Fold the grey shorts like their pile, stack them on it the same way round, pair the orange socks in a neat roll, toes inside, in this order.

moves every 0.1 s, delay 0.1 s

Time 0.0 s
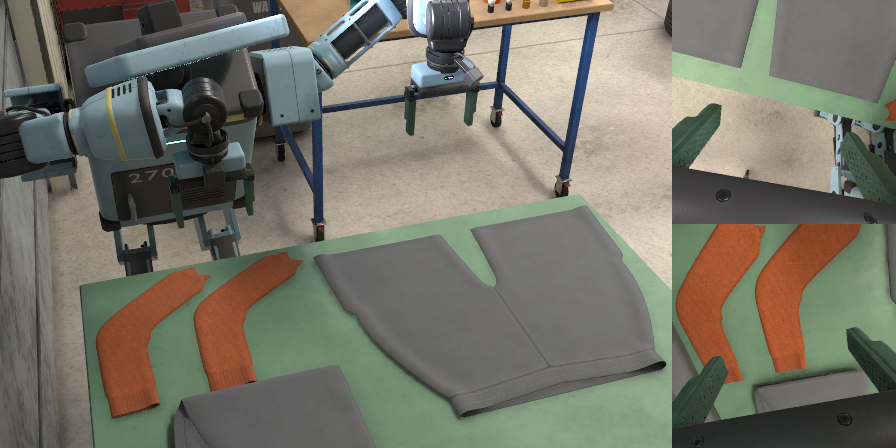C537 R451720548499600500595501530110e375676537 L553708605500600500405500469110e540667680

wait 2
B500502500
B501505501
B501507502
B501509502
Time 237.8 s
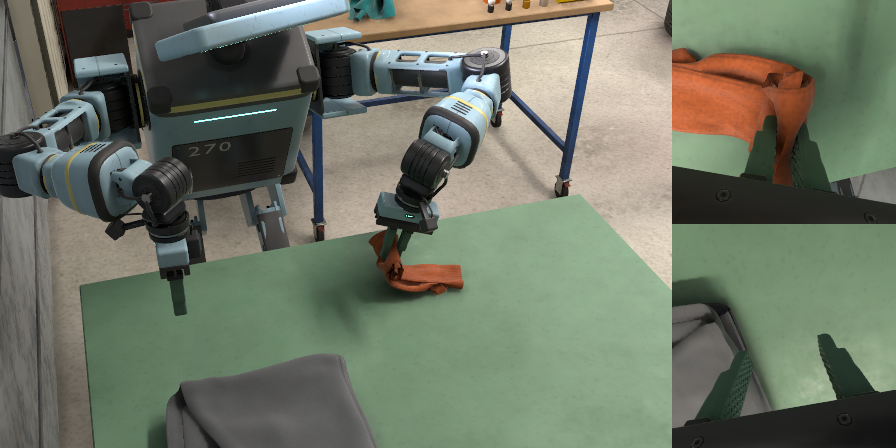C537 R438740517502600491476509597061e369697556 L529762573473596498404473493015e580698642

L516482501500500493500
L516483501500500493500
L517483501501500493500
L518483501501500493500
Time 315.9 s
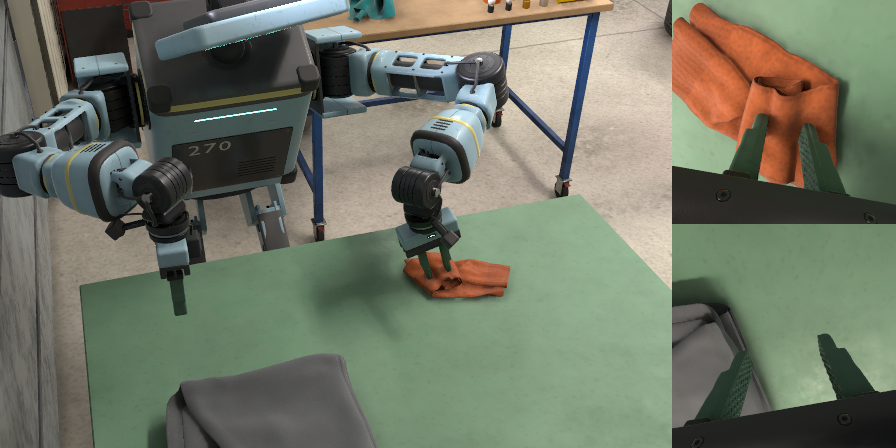C537 R438740517502600491476509597061e369697556 L553773575524597507407525474030e577699636

L500487500499500504507
L501489500499500505500
L501491500498500505510
L502494500498500506500
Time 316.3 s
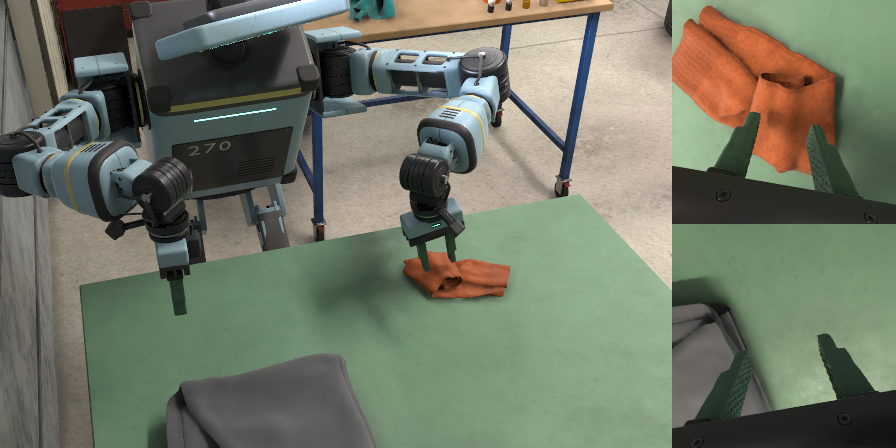C537 R438740517502600491476509597061e369697556 L554768575518598506406519473044e579698640

L503496501498500507509
L505498502498500508500
L506499502498500508500
L503499501499500505500
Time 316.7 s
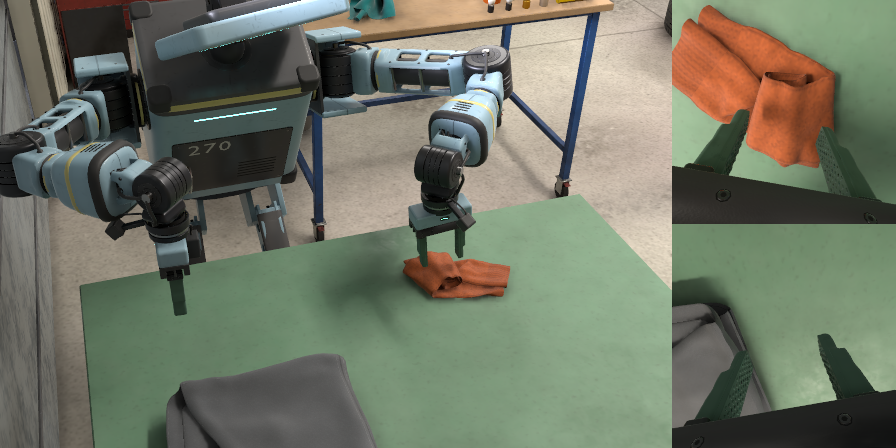C537 R438740517502600491476509597061e369697556 L555766576508600502404508473063e581699645

L501500500
hold
hold
L500503500500500501500
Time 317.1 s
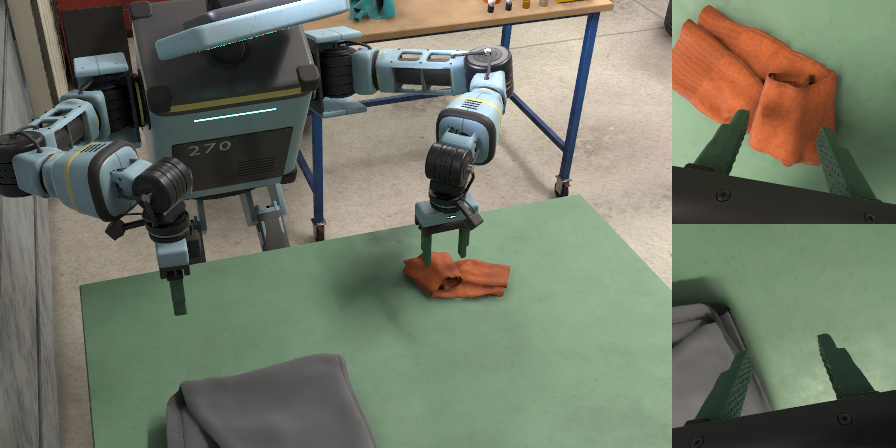C537 R438740517502600491476509597061e369697556 L556765576503600501404503472063e582700647

L500506500
L501509500499500501500
L501510499499500502500
L501510499e500501500
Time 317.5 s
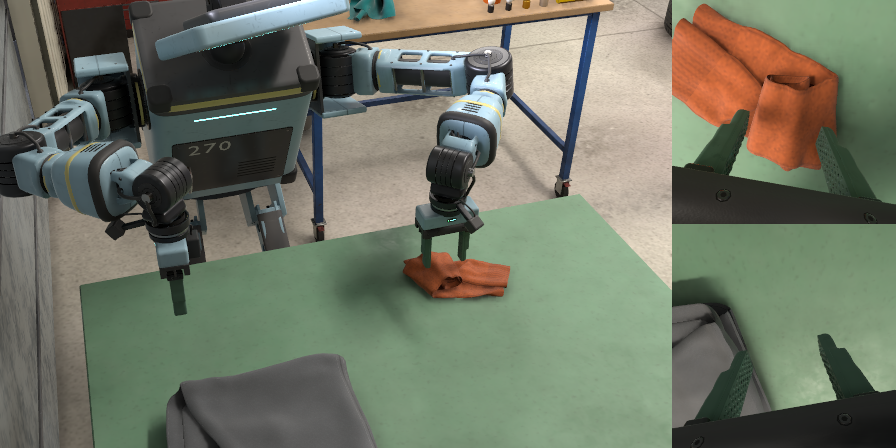C537 R438740517502600491476509597061e369697556 L556768576502600501404502472063e582701647

L501510499499500502503
L501510499499500502500
L501510500500500502500
L501509500
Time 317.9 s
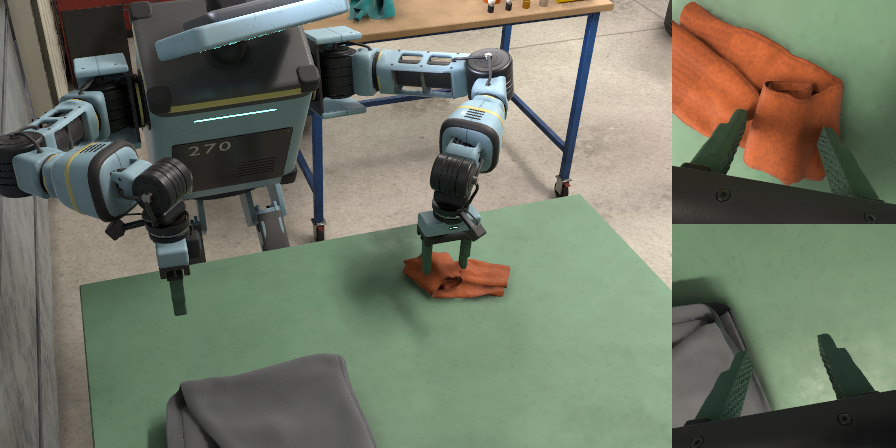C537 R438740517502600491476509597061e369697556 L556772576499600500404499472066e582702647

L500506499499500501500
L500504499
hold
hold
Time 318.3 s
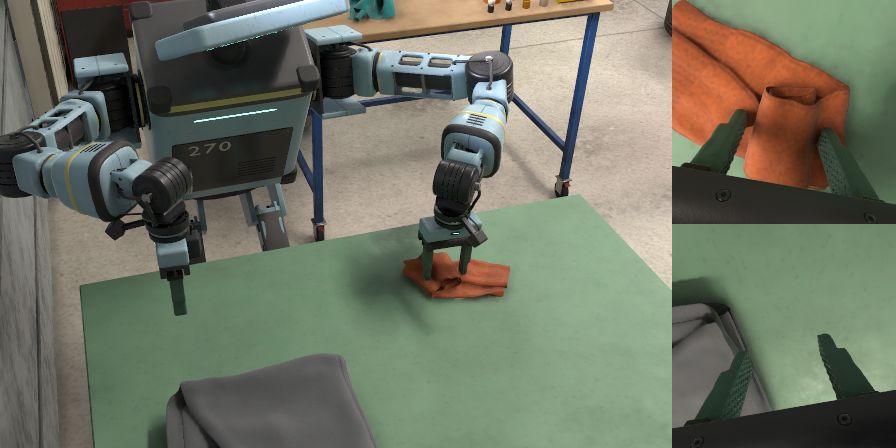C537 R438740517502600491476509597061e369697556 L557775575497600499404497472066e583704647

hold
L501500501500500500493
L502500501
L503500501500500500494
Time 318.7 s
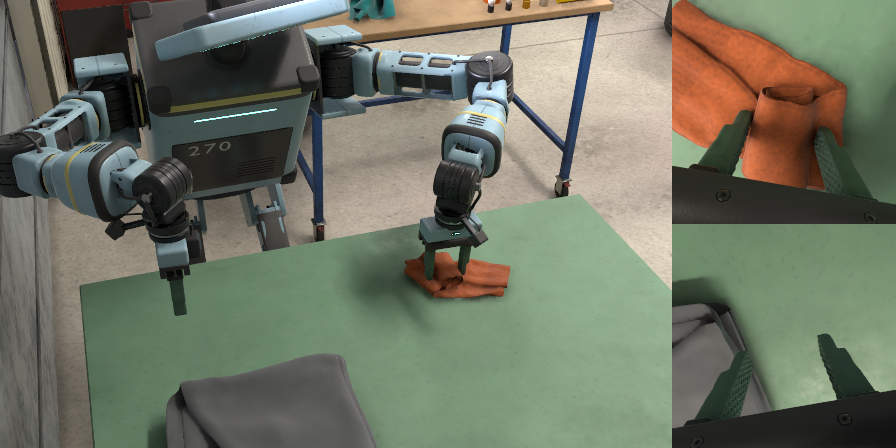C537 R438740517502600491476509597061e369697556 L557775576497600499404497472059e583704648

L504500501
L503500501501500500493
L503500501
L503500500500500500494
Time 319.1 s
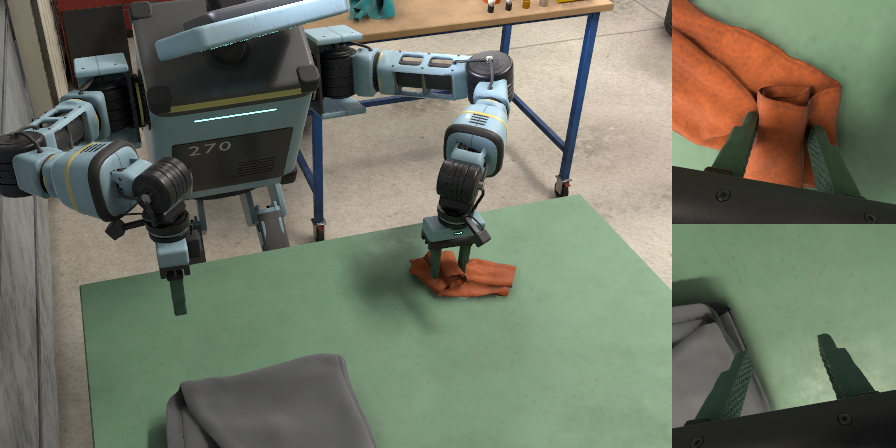C537 R438740517502600491476509597061e369697556 L558775576497600500404497473046e583704648

L503501501
L503501501500500499495
L503500501
L503500500500500499494
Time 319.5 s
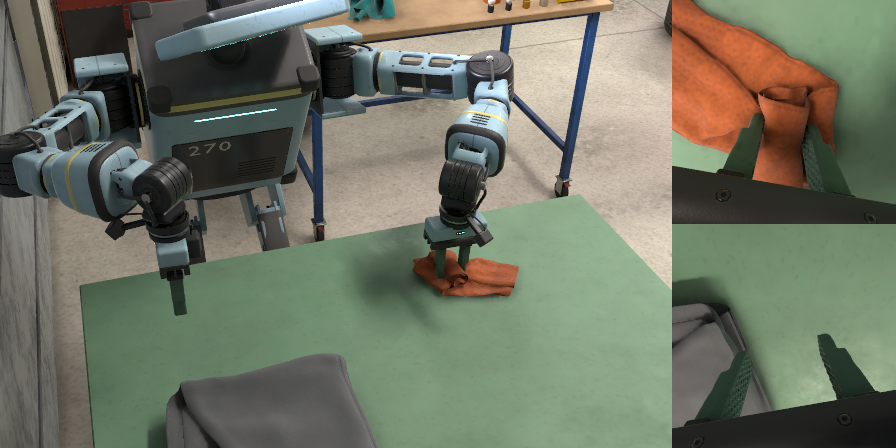C537 R438740517502600491476509597061e369697556 L560775576498600500404498473035e583704649

L504500501500500499500
L503500501500500499494
L503500501500500499500
L502501500501500499494
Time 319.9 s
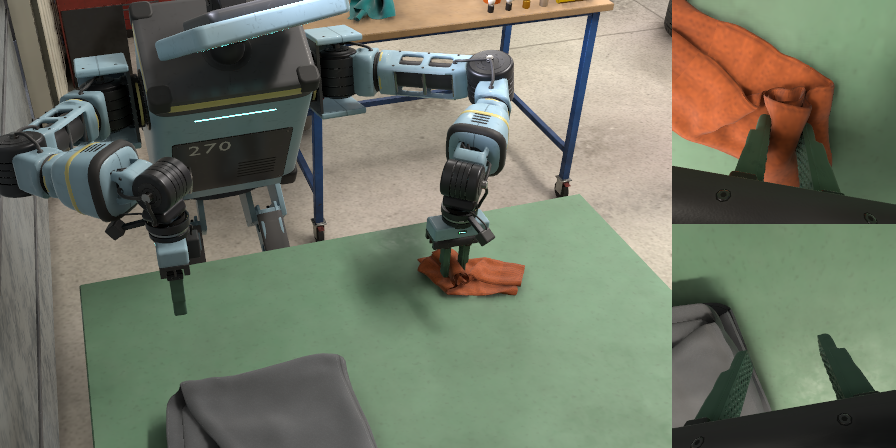C537 R438740517502600491476509597061e369697556 L561775577499600500404499473024e583704649

L501501500
hold
L501500500500500500493
hold
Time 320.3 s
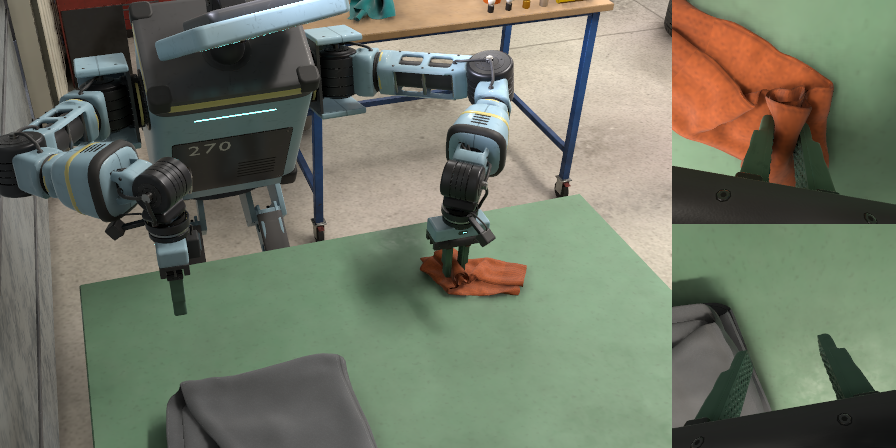C537 R438740517502600491476509597061e369697556 L561775577500600500404500473014e583704649

L500500500500500500495
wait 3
L500500500500500500495
L500501500500500500504
hold
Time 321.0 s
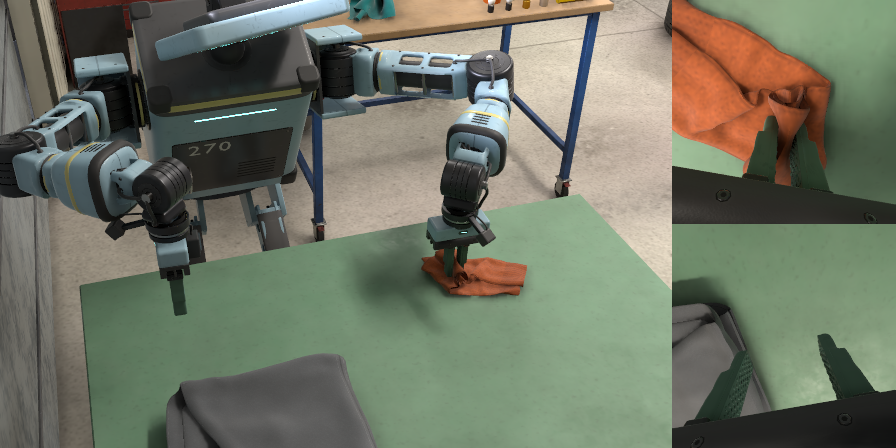C537 R438740517502600491476509597061e369697556 L561775577500600500404500473013e583704649

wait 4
L500496500500500499500
L500492500500499499500
L499491499500499498500
L498491499500499498500
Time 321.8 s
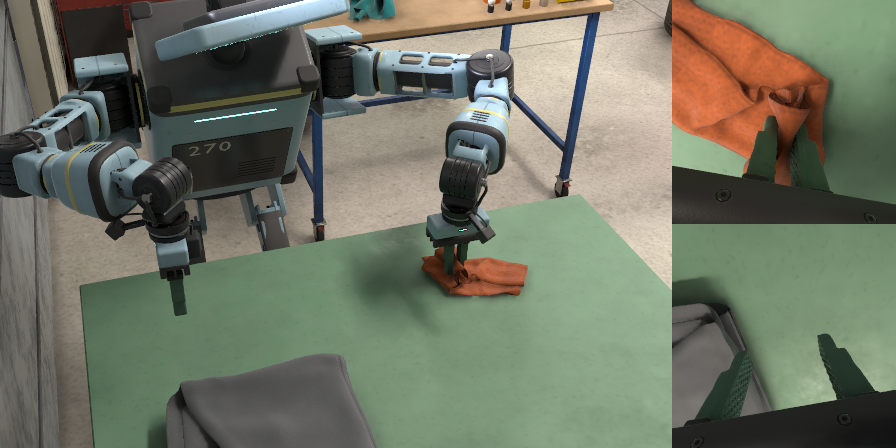C537 R438740517502600491476509597061e369697556 L561773577501600501404501472013e583703649

L497491498501498497500
L496492498501497497500
L495493497501496496500e495491490
L494494496502495495500
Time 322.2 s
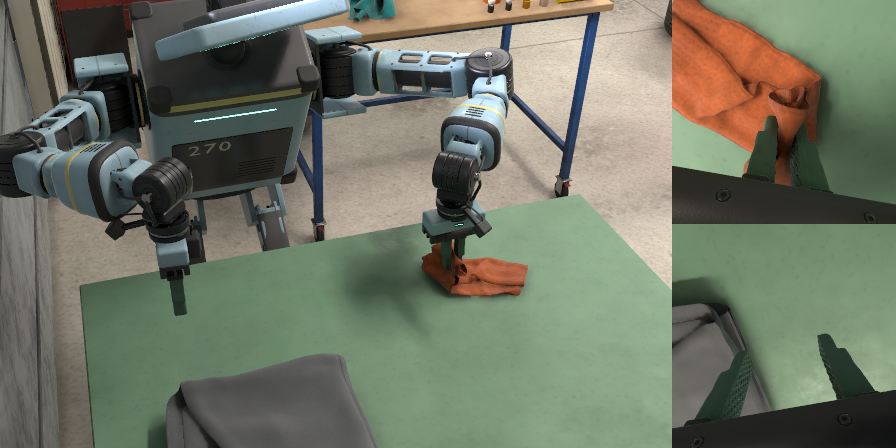C537 R438740517502600491476509597061e369697556 L560770576505600502405506468013e582701647

L492493495503494494500
L491494494503492494500
L491495493503491493500
L491497493503491493500
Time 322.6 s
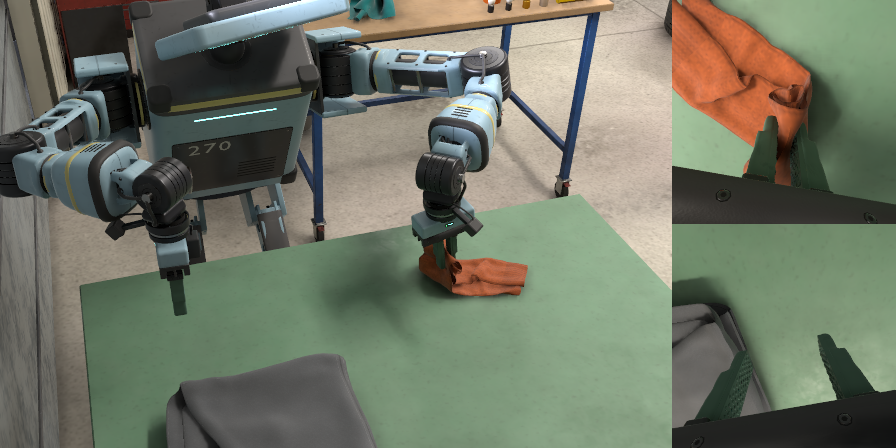C537 R438740517502600491476509597061e369697556 L556767574514599507410515459013e579698641

L491498493503492493500
L491499494503492494500
L491499494503491494500
L491500493504491494500
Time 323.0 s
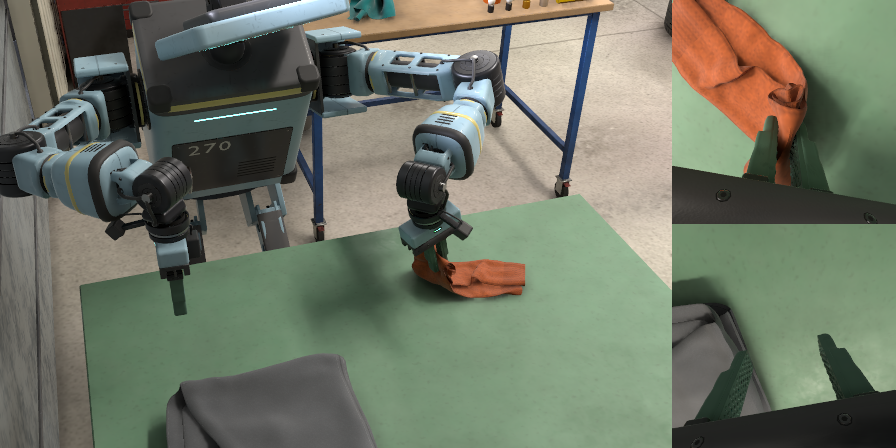C537 R438740517502600491476509597061e369697556 L552766571522596514418526449013e574696632

L491500493505492494500
L491499493504492494500
L491499493504491494500
L492499494504491494500
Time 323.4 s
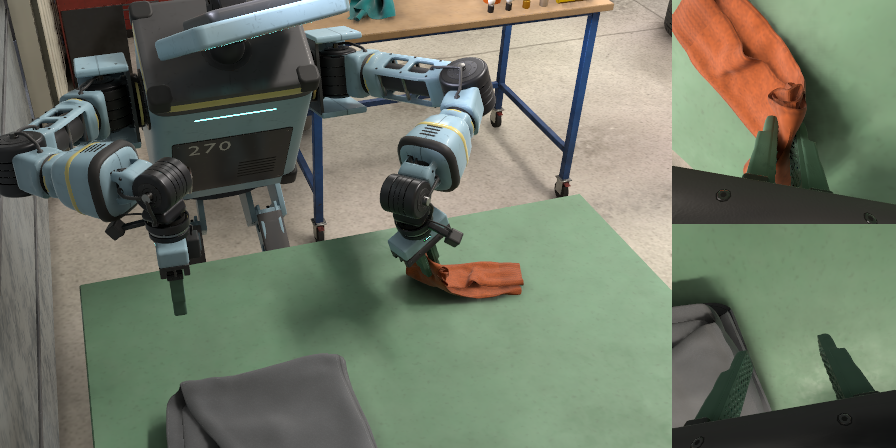C537 R438740517502600491476509597061e369697556 L548766567529593523428537441012e567695623

L495499496503495496504e488496489
hold
L500500500
hold
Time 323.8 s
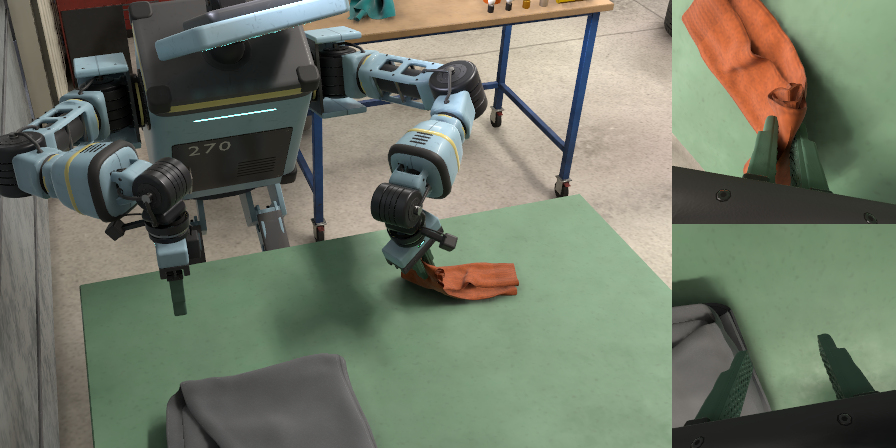C537 R438740517502600491476509597061e369697556 L547766566531591529434542439012e562695617

hold
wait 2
L500500500500499500500
hold
hold
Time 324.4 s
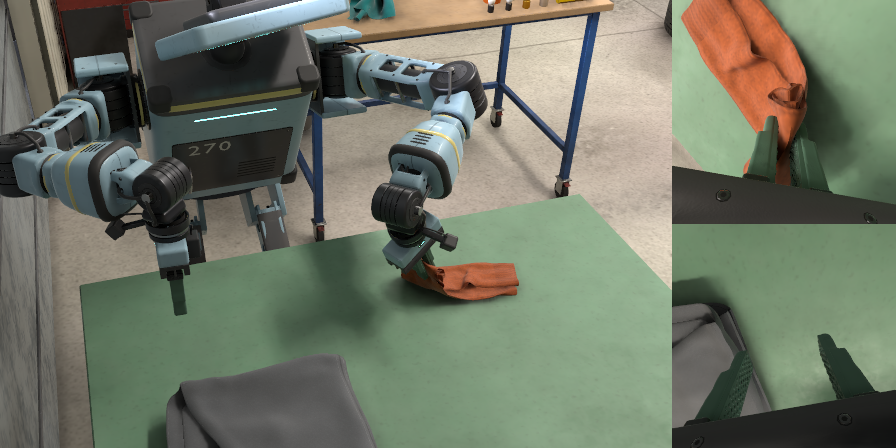C537 R438740517502600491476509597061e369697556 L547766566531591529434542438012e562695617

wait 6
L497502500502500498500
L494504500503500496500
L493504500504500496500
L494504499503500496500
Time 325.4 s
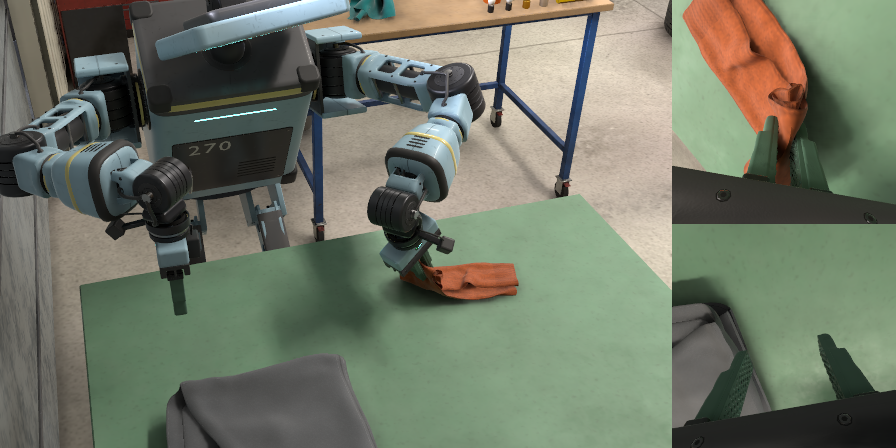C537 R438740517502600491476509597061e369697556 L545767566533589531435546439012e560695615

L494505499503500497500
L495505500502500498500
L495505500502500498500
L495504500
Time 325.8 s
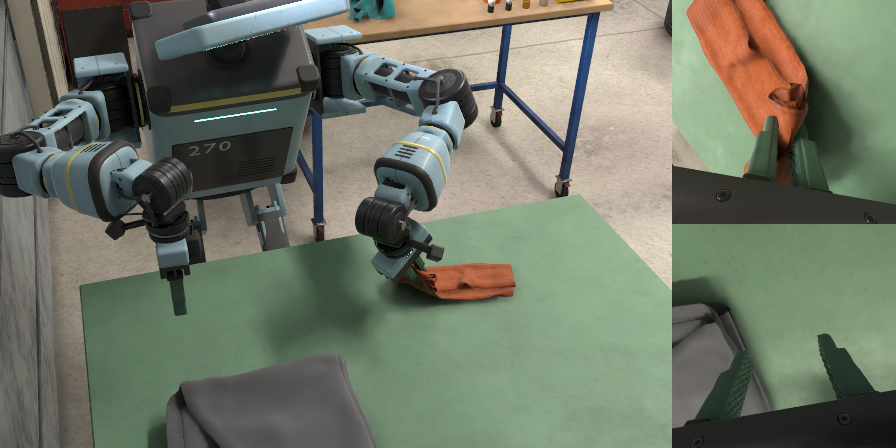C537 R438740517502600491476509597061e369697556 L543769566537586535437551442012e557697612

L495504499501500499500
L495504499501500499500
L496504500501500498500
L496504500501501499500
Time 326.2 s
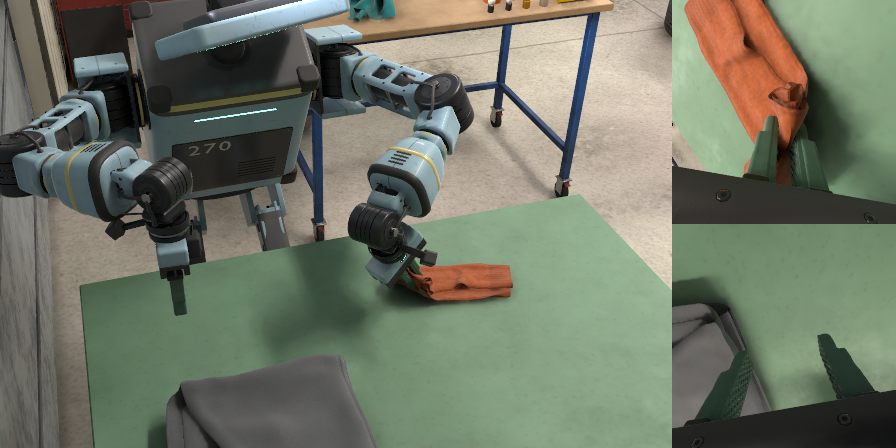C537 R438740517502600491476509597061e369697556 L541771566539585536438553443012e554698610

L496504499
L496504499
hold
hold
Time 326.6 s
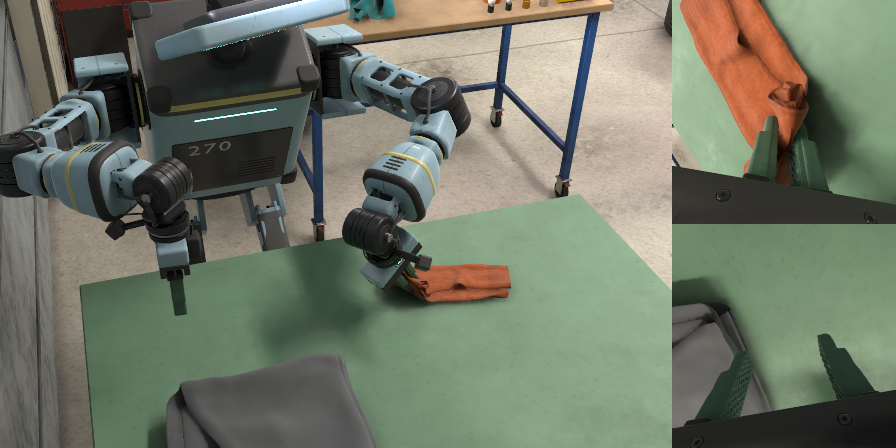C537 R438740517502600491476509597061e369697556 L539772565540584537438554444012e553699608

L500500500500500499500
hold
L500500500500501500500
L501500501499503501500
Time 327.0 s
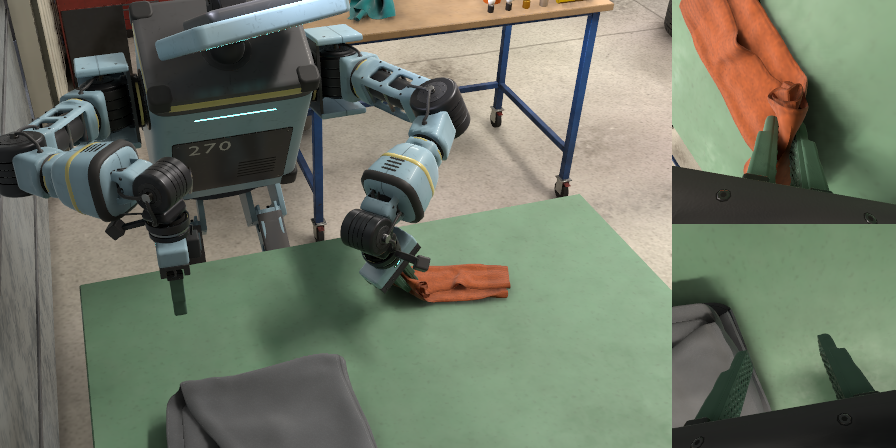C537 R438740517502600491476509597061e369697556 L539773565541584537438555444012e553699608

L502499501498505503500
L502499500497506504500
L501499500497506504500
L501500500497506504500
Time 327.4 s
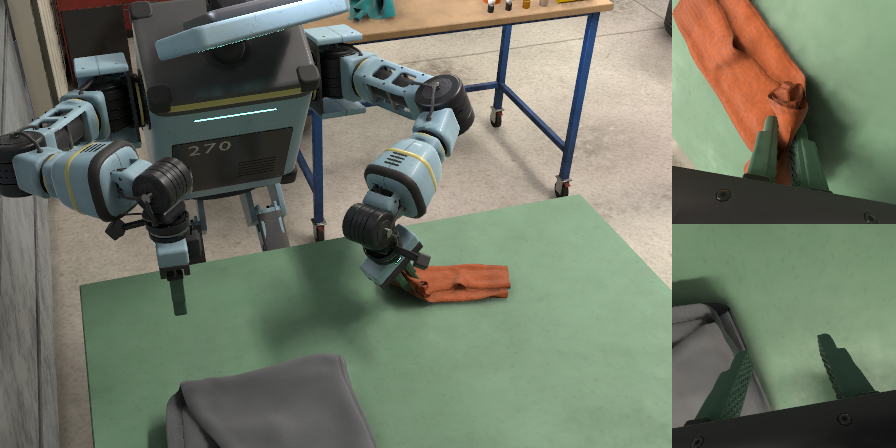C537 R438740517502600491476509597061e369697556 L539772566540586531432550447012e555698611

L502500500497506504500
L502500500497507504500
L501500500497506505500
L501501500497506506500
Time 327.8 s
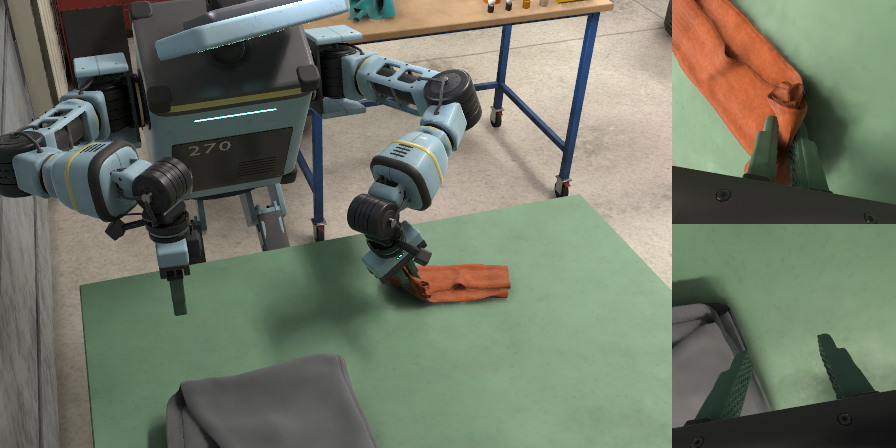C537 R438740517502600491476509597061e369697556 L540772566537590523424544451012e560698614

L502501500497507506500
L501501500497508506500e509497510
L501501500497507507500
L501502500496507508500
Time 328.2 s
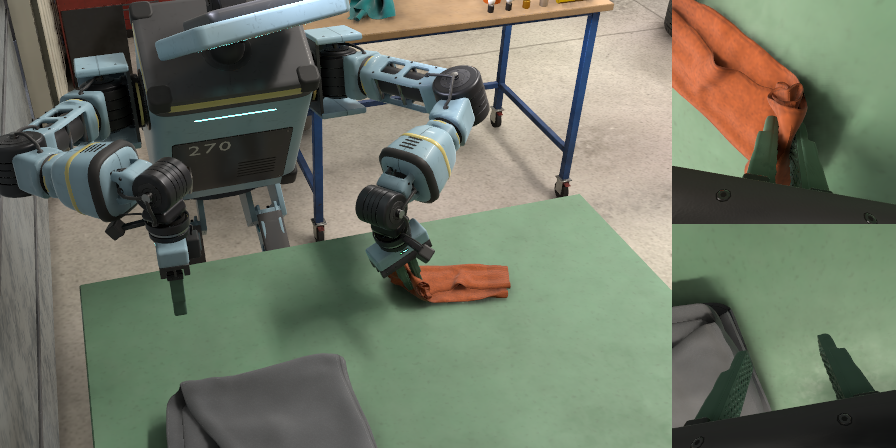C537 R438740517502600491476509597061e369697556 L540773565531594516416534458012e564697619

L501502500496506508500
L501502501497505508500
L500501500497503508500
L500502500497502508500
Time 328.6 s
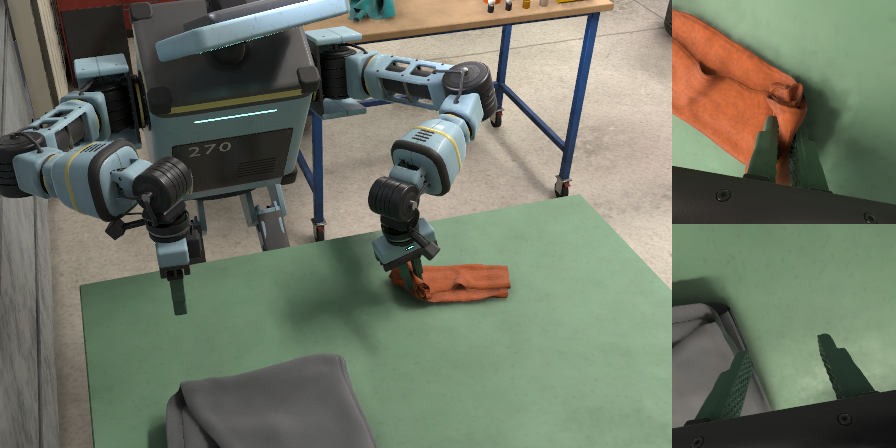C537 R438740517502600491476509597061e369697556 L541773566520598508409522464012e569698624

L500502500497501509500
L500502500497500509500
L500502500497500509500
L500502500497500509500
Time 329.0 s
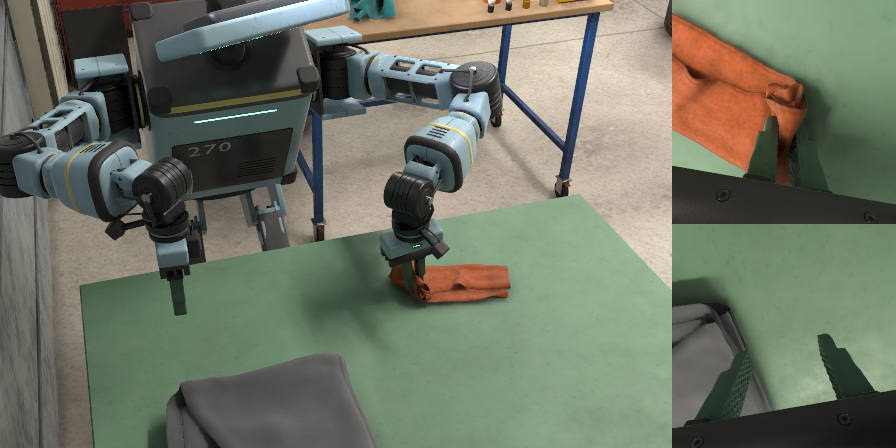C537 R438740517502600491476509597061e369697556 L541774566508600503407508464012e573701630

L501502500497500508500
L500502500498500505500
L500501500499500502500
hold
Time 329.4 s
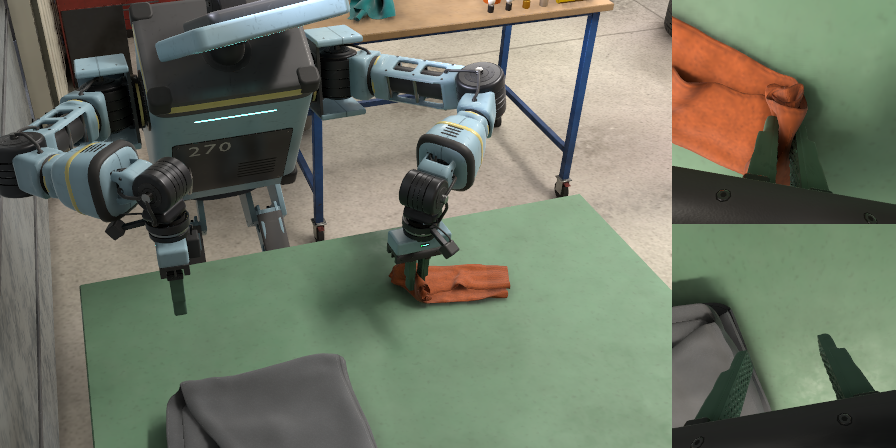C537 R438740517502600491476509597061e369697556 L541775566497600499407497464012e576703634

hold
L501500500500500500508
L502500501500500500510
L503500501500500500508
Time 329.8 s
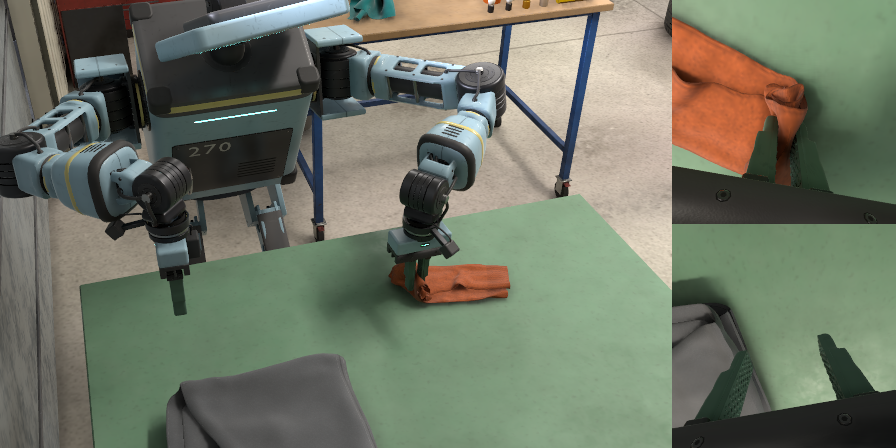C537 R438740517502600491476509597061e369697556 L541775566497600499407496464020e576703634

L502500501500500500508
L501499500
L501499500500500500509
L501498500500500499500
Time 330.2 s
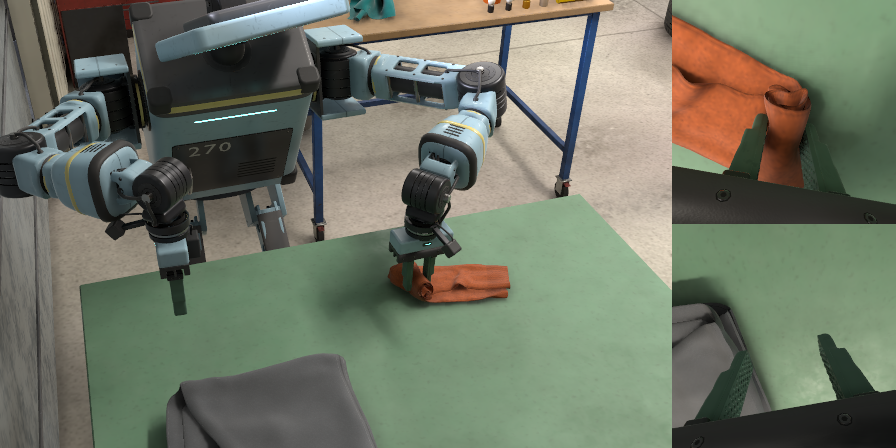C537 R438740517502600491476509597061e369697556 L542774566497600499407496464036e577703635

L501497501500500499507
L501495501501500498500
L501493500501500497507e497492497
L501493500501500496500
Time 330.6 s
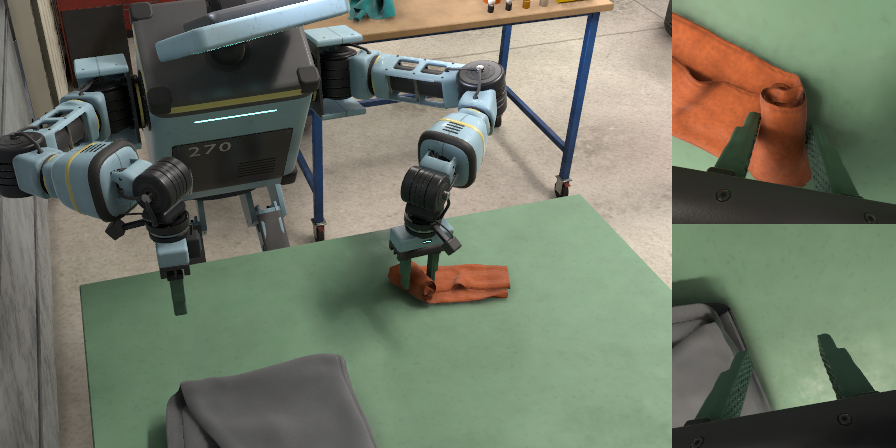C537 R438740517502600491476509597061e369697556 L542773566499600500407499464050e577703635

L501493500502500496500
L501494501502500496500
L501492500502500495500
L500492500502500494500
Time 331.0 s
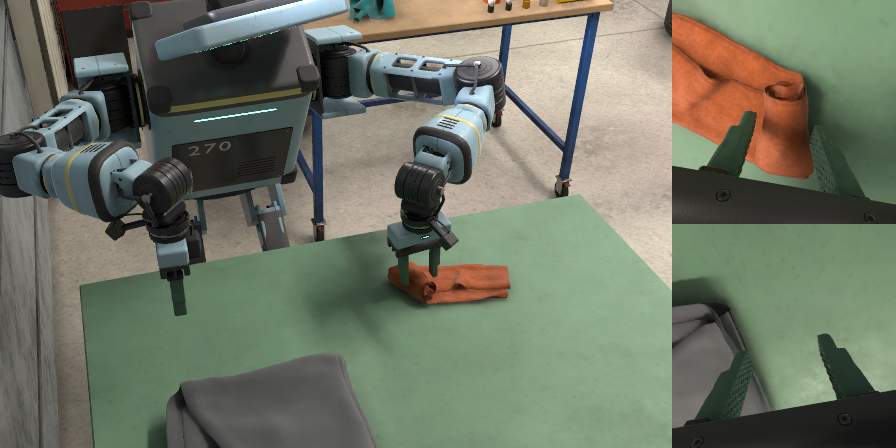C537 R438740517502600491476509597061e369697556 L543770566505600502407506464051e575700633

L499492500502500493500
L499492500503500492500
L499492500504500491500
L498491499504500491500
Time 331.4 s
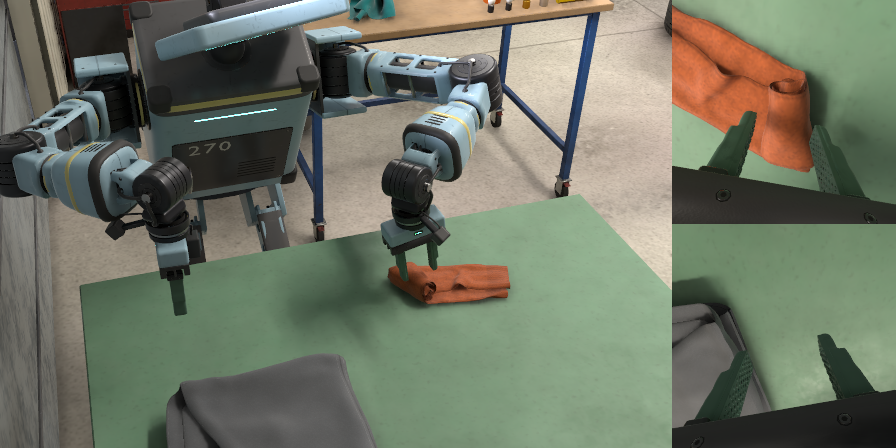C537 R438740517502600491476509597061e369697556 L543766566516598506408518465051e572697629

L498490499504500490500
L498490499504500489500
L497491499504500489500e484490485
L498494499502500493500e489491491
